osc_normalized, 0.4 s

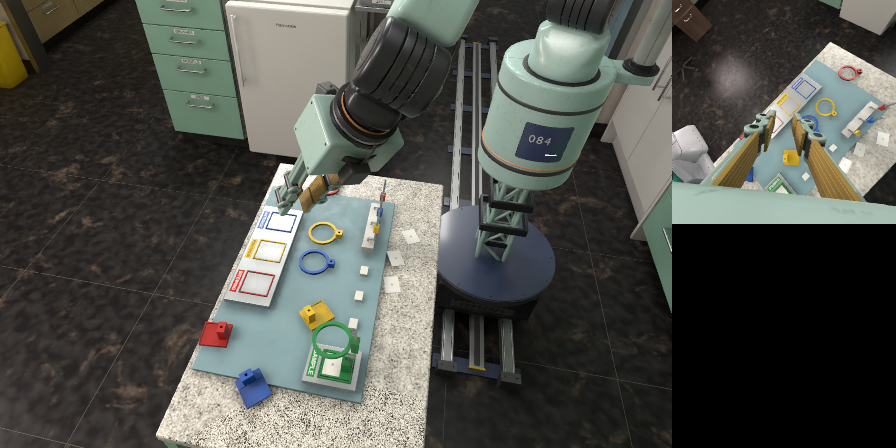R 725 -531 234, -17 -47 -87, -59 75 -29, 34. Base. Camera 1276 -342 788, -67 -15 -73, -21 98 0

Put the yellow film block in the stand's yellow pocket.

[0.412, 0.181, -0.337, 0.134, 0.264, 0.100, 0.62, 0.000, 0.000, 0.000]
